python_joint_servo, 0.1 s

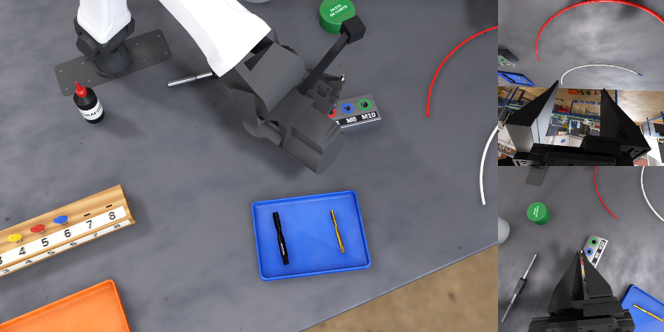R joints 27 20 101 56 49 92, 317 -7 110, -26 61 -75, 90 43 3, 6. L joints -15 -13 117 54 66 -37, 335 329 127, 45 -30 -84, 46 88 -7, 75. Camera 695 -276 809, -40 13 -91, 39 92 -4
right.servo_j([0.470, 0.340, 1.757, 0.986, 0.853, 1.608])
right.gripper.move(0.006)
left.servo_j([-0.265, -0.226, 2.034, 0.939, 1.156, -0.644])
left.gripper.move(0.075)

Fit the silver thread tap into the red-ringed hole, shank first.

right.servo_j([0.463, 0.360, 1.759, 0.992, 0.853, 1.608])
right.gripper.move(0.000)
